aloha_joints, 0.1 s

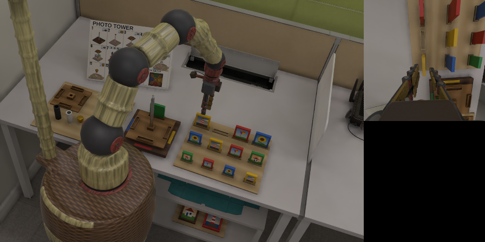R joints 3 31 41 68 0 39 72, 666 -31 136, -2 0 -100, -96 -26 1, 30. Torso joints 314. Base. Camera -556 -586 1454, 60 33 -73, 56 -82 9
[0.051, 0.548, 0.720, 1.194, 0.005, 0.688, 1.249, 0.23, 0.314, 0.000, 0.000, 0.000]

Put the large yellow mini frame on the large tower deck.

[0.050, 0.562, 0.726, 1.189, -0.003, 0.666, 1.257, 0.23, 0.315, 0.000, 0.000, 0.000]
